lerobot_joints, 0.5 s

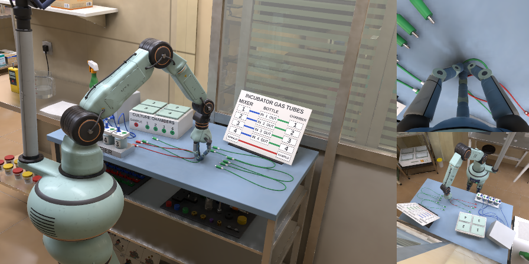R joints 22 44 94 3 37 -136, 492 -206 17, -1 0 -100, -36 93 0, 0, tips 0 -5 148, 5 4 149, -5 4 148. Torso joints 314. Base. Camera -963 -968 897, 80 43 -42, 49 -87 5
{"j1.pos": 22.3, "j2.pos": 44.1, "j3.pos": 94.4, "j4.pos": 2.8, "j5.pos": 37.4, "j6.pos": -135.8, "grip.pos": 0, "thumb_x.pos": 0.0, "thumb_y.pos": -5.5, "thumb_z.pos": 147.7, "index_x.pos": 5.2, "index_y.pos": 3.6, "index_z.pos": 148.7, "middle_x.pos": -5.5, "middle_y.pos": 3.8, "middle_z.pos": 147.9, "t1.pos": 313.5, "forward.pos": 0.0, "left.pos": 0.0, "turn_left.pos": 0.0}

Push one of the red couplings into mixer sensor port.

{"j1.pos": 28.0, "j2.pos": 41.1, "j3.pos": 102.0, "j4.pos": 3.8, "j5.pos": 33.1, "j6.pos": -142.5, "grip.pos": 2, "thumb_x.pos": 0.0, "thumb_y.pos": 6.3, "thumb_z.pos": 141.6, "index_x.pos": -10.2, "index_y.pos": -6.1, "index_z.pos": 138.8, "middle_x.pos": 8.4, "middle_y.pos": -4.6, "middle_z.pos": 138.7, "t1.pos": 313.4, "forward.pos": 0.0, "left.pos": 0.0, "turn_left.pos": 0.0}
